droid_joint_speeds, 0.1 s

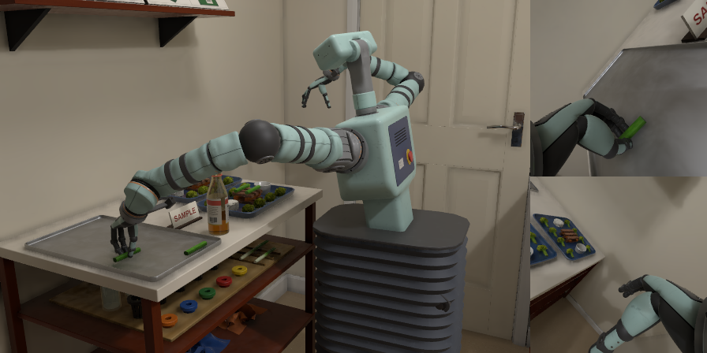R joints 98 124 -48 131 -99 94 -169, 354 -340 277, 0 0 -100, 100 0 0, 81, tips 13 -10 103, 18 89 104, 3 90 105. L joints 80 105 -98 82 143 -36 -25, 487 583 16, 0 0 -100, -99 11 0, 9, tips 13 -27 104, 20 -49 105, 5 -49 105. Torso joints 194. Base. Camera -373 1492 508, 45 -86 -25, -89 -46 -2

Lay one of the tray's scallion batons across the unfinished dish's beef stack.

[0.00, 0.00, 0.00, 0.00, 0.00, 0.00, 0.00, 0.00, 0.000, 0.000, 0.000, 0.000, 0.000, 0.000, 0.000, 0.000, 0.000, 0.01, 0.00, 0.01, 0.00, -0.02, -0.02, 0.03, 1.00, 0.000, 0.000, 0.000, 0.000, 0.000, 0.000, 0.000, 0.000, 0.000, 0.000, 0.000, 0.000, 0.00]
